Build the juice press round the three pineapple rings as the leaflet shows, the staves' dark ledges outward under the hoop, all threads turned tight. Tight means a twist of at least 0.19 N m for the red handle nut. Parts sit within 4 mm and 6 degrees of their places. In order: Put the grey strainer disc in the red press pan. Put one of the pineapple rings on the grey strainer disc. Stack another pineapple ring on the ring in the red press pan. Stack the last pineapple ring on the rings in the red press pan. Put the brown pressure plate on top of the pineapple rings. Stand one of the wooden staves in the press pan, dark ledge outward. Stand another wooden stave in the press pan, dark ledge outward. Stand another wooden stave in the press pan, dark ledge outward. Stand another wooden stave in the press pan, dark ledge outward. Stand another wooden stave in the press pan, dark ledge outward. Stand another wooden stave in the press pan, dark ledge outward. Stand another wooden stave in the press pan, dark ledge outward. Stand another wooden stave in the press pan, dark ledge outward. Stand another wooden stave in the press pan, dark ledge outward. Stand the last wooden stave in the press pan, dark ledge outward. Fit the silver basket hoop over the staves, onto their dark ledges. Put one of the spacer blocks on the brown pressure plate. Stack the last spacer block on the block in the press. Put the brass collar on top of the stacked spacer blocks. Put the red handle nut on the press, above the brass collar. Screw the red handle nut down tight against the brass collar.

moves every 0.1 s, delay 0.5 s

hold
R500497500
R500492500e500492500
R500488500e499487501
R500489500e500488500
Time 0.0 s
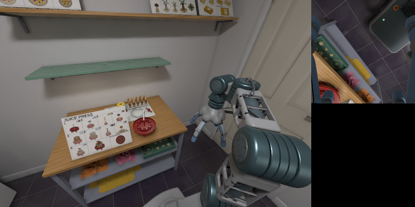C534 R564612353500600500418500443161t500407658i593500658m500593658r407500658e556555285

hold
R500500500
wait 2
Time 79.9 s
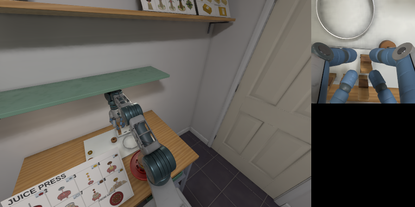C534 R424661412505600492401507514035t500473657i527500658m500527658r474500658e468597364

hold
R500507500500501500500
R499515500
R499518500
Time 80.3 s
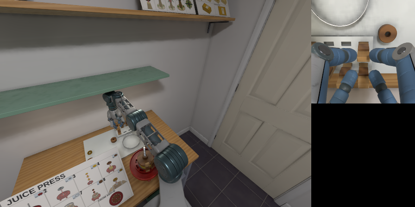C534 R421662413500600500402500519035t500473657i527500658m500527658r474500658e473605365

R500516501t500504500i495500500m500495500r505500500
R500510500
R500504500t500505500i495500500m500495500r505500500
Rt500505500i495500500m500495500r505500500
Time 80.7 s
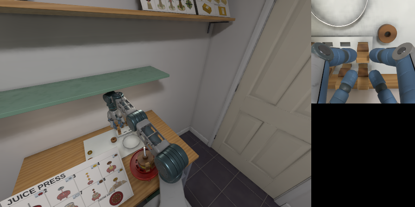C534 R421665413500600500402500520035t500473657i527500658m500527658r474500658e473608365

Rt500505500i495500500m500495500r505500500
Rt500505500i495500500m500495500r505500500
Rt500501500i494500500m500494500r501500500
Rt500503498i495500497m500495497r506500497
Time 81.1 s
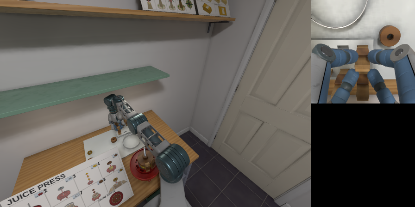C534 R421669413500600500402500520026t500477657i522500658m500522658r478500658e473613366

Rt500508496i488500493m500487493r514500493
Rt500513493i481500488m500481488r521500488
R500498500t500513493i480500488m500480488r521500488
R500492500
R500485499i481500489m500481489
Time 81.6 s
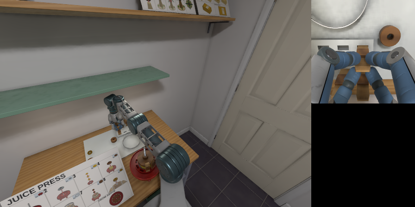C534 R421669413500600500402500520018t500481658i518500659m500518659r481500658e473613366

R501483497497501499500
R502486493494502499500
R505494481491504500500
R510501468490506501500
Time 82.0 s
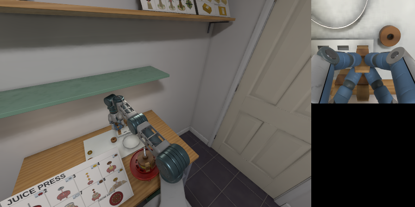C534 R421669413500600500402500520014t500483656i516500657m500516657r484500657e473611366

R517504457491507503500
R522504451493508504500
R528499450496508504500
R532492452498507503500
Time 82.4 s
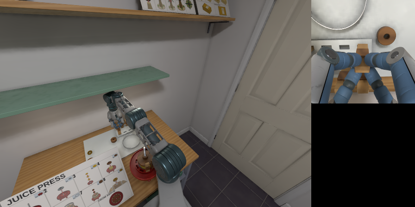C534 R421663412501600495402502522014t500483656i516500657m500516657r484500657e472600365

R538485454500508502500
R542481454501508501500
R543479453501508500500
R543479453501508500500
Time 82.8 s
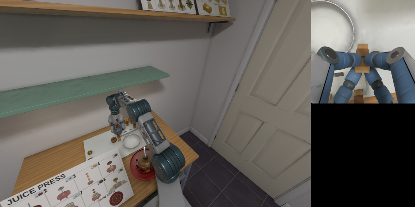C534 R427664395496599484405502531014t500483656i516500657m500516657r484500657e480583358

R542481454501508500500
R539482455501509500500
R530485457501511498500
R520489459501514496500
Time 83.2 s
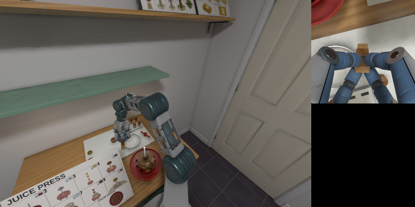C534 R445658372490598486410497543014t500483656i516500657m500516657r484500657e505563338

R513495461501518494500
R512500464502522493500
R516508475502523493500
R520514486502521494500
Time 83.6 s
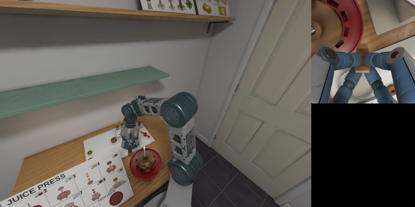C534 R461651356488599490415495553014t500483656i516500657m500516657r484500657e521557324

R520515494501517495500
R517513498501512496500
R510507500501507498500
R504502501
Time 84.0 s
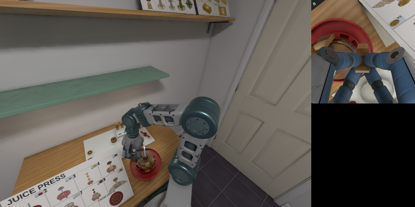C534 R469649338494600497436498576014t500483656i516500657m500516657r484500657e535556313

hold
hold
R499502500500499499500
R499503501501499499500
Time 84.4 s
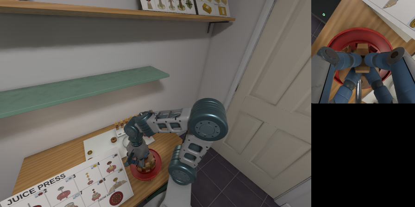C534 R477655335500600500455500589014t500483656i516500657m500516657r484500657e537556313

R499503501
R500503500
R500505500
R500506500
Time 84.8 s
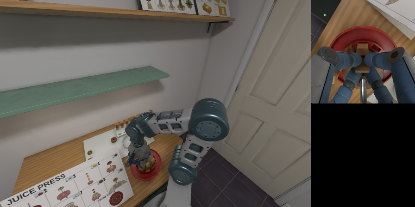C534 R478655336500600500456500590014t500483656i516500657m500516657r484500657e537556313

R500507500
R500508500
R500509500
R500508500
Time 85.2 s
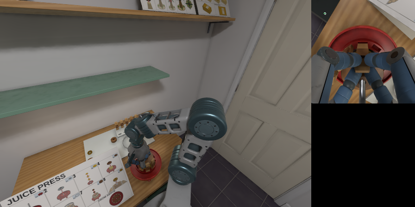C534 R478656336501600501455499589014t500483656i516500657m500516657r484500657e536556313

R501505500
hold
R500500500
hold
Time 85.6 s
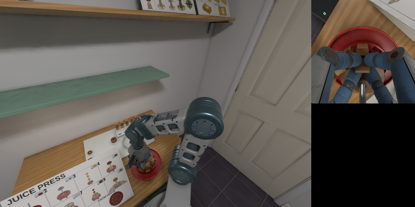C534 R478659336501600501455499589014t500483656i516500657m500516657r484500657e534556314

Rt500508496i485499492m500485492r515499492
Rt500503499i495500498m500495498r505500498
Rt500499500i501500500m500501500r499500500
Rt500497500i503500500m500503500r497500500
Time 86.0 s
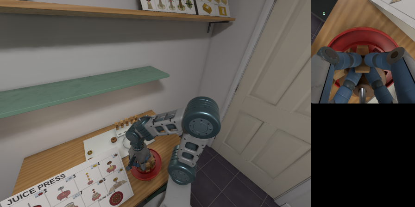C534 R478662336501600501455499589015t500483656i517500657m500517657r483500657e533555314

Rt500495500i505500500m500505500r495500500
Rt500492500i509500500m500509500r492500500
Rt500492501i507500500m500507500r492500500
Rt500496501r496500500
R500498500
R500492500t500501500
R500485500
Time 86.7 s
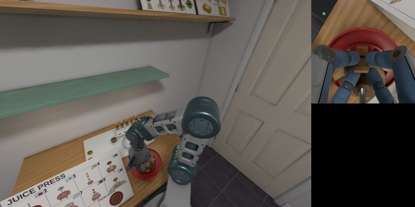C534 R478662336501600501455499589026t500477657i522500657m500522657r478500657e533555314

R499481500500499500500
R496479500500497500500
R488477501499493499500
R483475504499490499500
